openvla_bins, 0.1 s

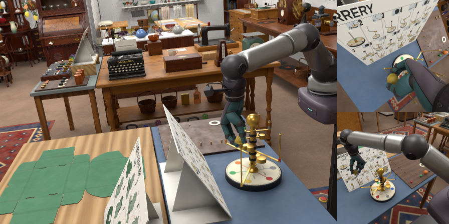R 228 92 1095, 42 89 -17, -36 34 87, 18, tips 17 30 123, 25 61 125, 5 64 126, -10 43 56, -22 41 51. Base. Camera 736, -9 -93 -36

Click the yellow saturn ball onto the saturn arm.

128 128 128 128 128 128 7 127 117 134 129 132 130 129 133 131 128 128 128 128 128 128 128 128 128
